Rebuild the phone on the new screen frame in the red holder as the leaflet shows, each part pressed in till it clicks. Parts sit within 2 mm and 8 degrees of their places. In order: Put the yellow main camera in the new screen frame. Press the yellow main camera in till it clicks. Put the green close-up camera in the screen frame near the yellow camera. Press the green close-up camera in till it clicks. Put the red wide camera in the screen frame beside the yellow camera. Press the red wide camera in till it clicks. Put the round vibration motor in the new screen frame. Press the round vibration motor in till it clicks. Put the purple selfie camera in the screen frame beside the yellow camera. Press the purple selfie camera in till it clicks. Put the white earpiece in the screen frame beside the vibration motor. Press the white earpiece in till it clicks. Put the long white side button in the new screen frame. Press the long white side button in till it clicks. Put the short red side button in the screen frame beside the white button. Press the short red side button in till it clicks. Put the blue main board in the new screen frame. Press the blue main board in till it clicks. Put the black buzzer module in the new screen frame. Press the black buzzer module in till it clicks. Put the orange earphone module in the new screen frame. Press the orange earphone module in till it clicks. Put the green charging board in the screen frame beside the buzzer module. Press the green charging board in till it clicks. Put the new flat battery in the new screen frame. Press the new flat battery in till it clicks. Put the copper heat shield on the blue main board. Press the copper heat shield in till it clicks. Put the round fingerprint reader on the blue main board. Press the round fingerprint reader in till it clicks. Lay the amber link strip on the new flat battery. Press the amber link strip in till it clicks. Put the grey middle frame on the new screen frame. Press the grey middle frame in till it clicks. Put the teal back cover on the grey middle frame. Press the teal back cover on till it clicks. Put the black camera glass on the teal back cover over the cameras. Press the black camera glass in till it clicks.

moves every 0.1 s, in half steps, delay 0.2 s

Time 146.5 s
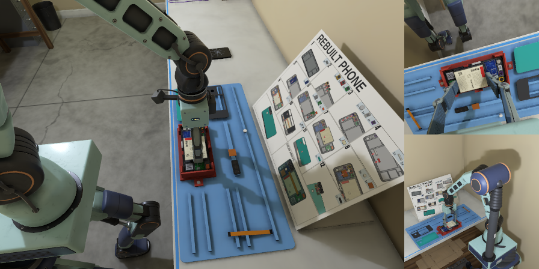C551 R491632349500600499488501599077e432502321

hold
hold
R500502498
R500504498502500500500
R500504500
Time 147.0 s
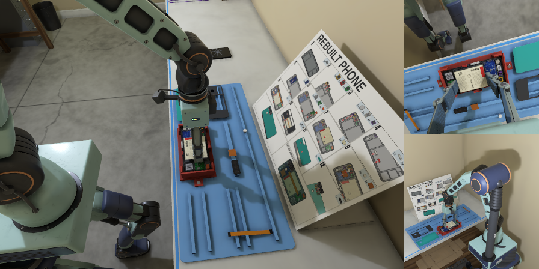C551 R491633349500600499488501599077e433502322

R498504500
R498504500
R500504500
hold
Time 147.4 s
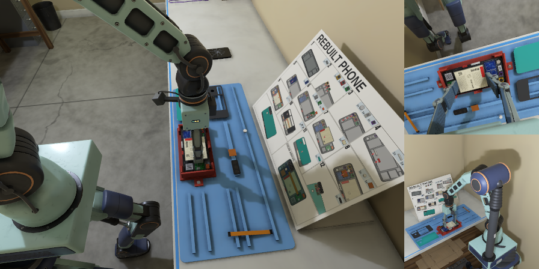C551 R490634349500600500488500599077e433502322

hold
hold
R500500500500500500505
hold
hold
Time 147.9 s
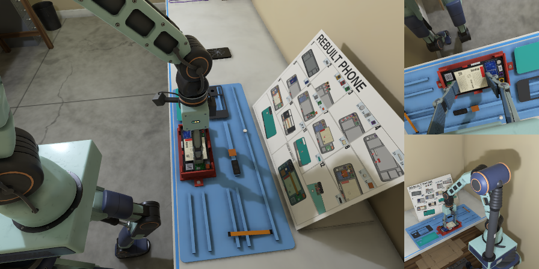C551 R491634349500600500488500599077e434502322

hold
R500498500
R500492500
R500490500498500498500
hold
